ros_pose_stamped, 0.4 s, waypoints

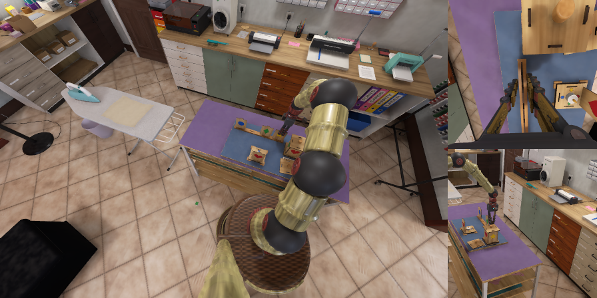R 649 -227 136, -1 0 -100, -93 36 1, 21. Base. Head 0 62. Camera 46 188 1022, 46 0 -89, 0 -100 0
pose: {position: {x: 0.6493, y: -0.2267, z: 0.1361}, orientation: {x: 0.565, y: -0.825, z: -0.003, w: 0.002}}
gripper: {position: 0.0210}
base: {forward: 0.0000, left: 0.0000, turn_left: 0.000}
head: {pan: 0.000, tilt: 1.084}

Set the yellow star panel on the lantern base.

pose: {position: {x: 0.6485, y: -0.2262, z: 0.1349}, orientation: {x: 0.565, y: -0.825, z: -0.001, w: 0.001}}
base: {forward: 0.0000, left: 0.0003, turn_left: 0.000}
head: {pan: 0.000, tilt: 1.081}
